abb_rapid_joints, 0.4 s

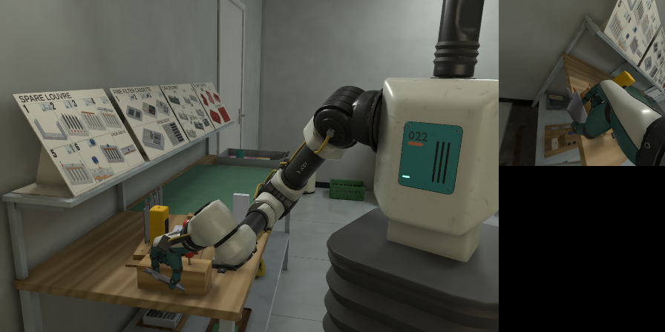R joints -27 41 127 -12 -109 104, 239 -483 129, 0 -22 -98, 0 -98 22, 26, tips 14 18 124, 14 74 125, 7 45 63, -10 43 55, -22 42 51. Torso joints 449. Base. Camera 717 167 580, -74 -63 -23, -65 76 2
MoveAbsJ [-27.0,41.2,126.7,-11.9,-108.8,104.2], vmax, fine, tool0;
g_MoveTo 25.7;
Set_thumb [14.2,18.4,124.2];
Set_index [14.2,73.8,125.1];
Set_middle [6.6,44.5,63.1];
Set_ring [-10.4,42.9,55.5];
Set_little [-22.2,42.1,50.8];
Set_torso [448.7];
Set_base [0.0,0.0,0.0];

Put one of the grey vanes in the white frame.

MoveAbsJ [-38.5,32.4,137.3,-24.5,-100.7,117.9], vmax, fine, tool0;
g_MoveTo 10.4;
Set_thumb [15.0,35.6,121.1];
Set_index [16.6,56.1,121.3];
Set_middle [6.6,44.6,63.1];
Set_ring [-10.5,43.2,55.1];
Set_little [-21.8,42.1,50.8];
Set_base [-0.1,-0.1,0.0];
